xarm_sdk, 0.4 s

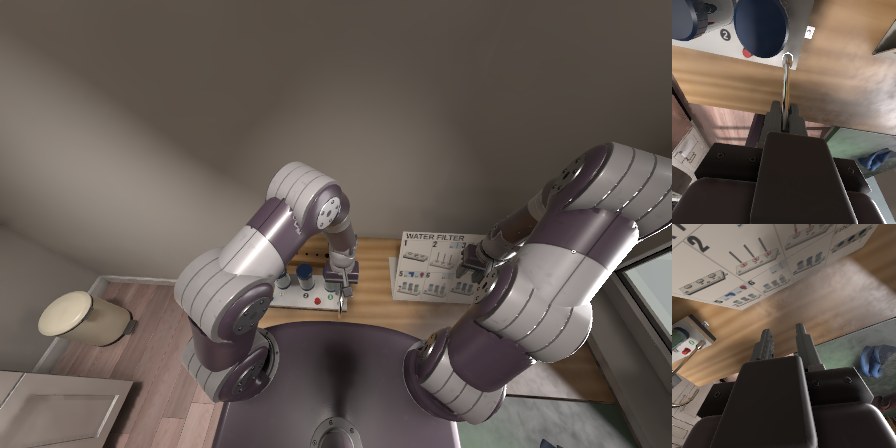R 331 -366 283, 1 0 -100, -25 -97 0, 34. L 289 6 209, -19 -1 -98, 1 -100 0, 13. Base. Camera 14 3 938, 59 4 -81, 7 -100 0
right.set_servo_cartesian([331.1, -366.2, 283.5, 179.9, -0.5, -14.6])
right.set_gripper_position(304)
left.set_servo_cartesian([289.1, 5.5, 208.8, 179.8, 11.2, 0.7])
left.set_gripper_position(120)
base.move(0.0, 0.0, 0.0)

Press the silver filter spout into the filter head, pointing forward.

right.set_servo_cartesian([331.7, -366.6, 283.4, 179.9, -0.4, -14.6])
left.set_servo_cartesian([289.1, 6.4, 194.0, 179.9, 11.2, 0.7])
left.set_gripper_position(2)
base.move(0.2, 0.0, 0.0)
